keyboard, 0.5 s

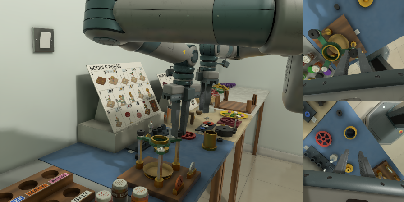R 238 259 1036, 1 100 0, 18 0 -98, 32. L 109 288 816, 0 100 0, 81 0 59, 26. Base. Camera 449, 1 22 98, 100 -5 0

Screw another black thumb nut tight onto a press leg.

L> d1 e59 x26
